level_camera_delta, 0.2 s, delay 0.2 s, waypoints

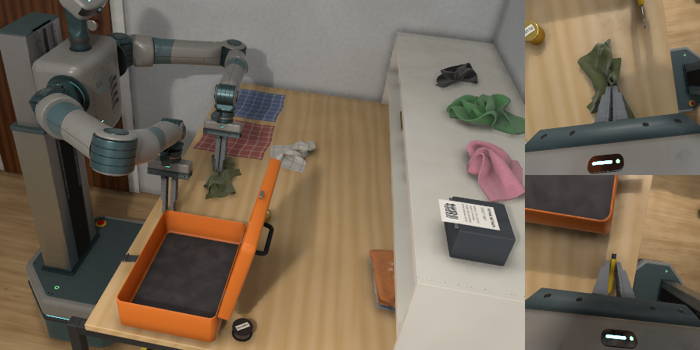R -230 1035 1273, -4 97 -22, -98 1 18, 14. L -88 1030 1510, -6 94 -33, -98 0 18, 3. Base. Camera 1068, 4 57 82, 100 -6 0

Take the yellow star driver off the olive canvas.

R499504500500500500486 L500500500500501501497 B500500500
